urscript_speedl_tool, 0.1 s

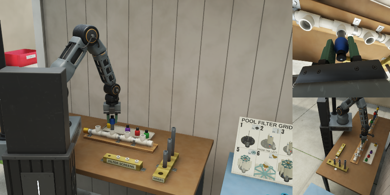R -175 642 1508, 0 100 1, 100 0 8, 32. Base. Camera 774, 1 31 95, 100 -3 0

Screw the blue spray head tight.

speedl(in_tool([0.000, 0.005, 0.000, 0.01, -0.01, -2.17]), a=5)
rq_move(182)
set_base([0.000, 0.000, 0.00])
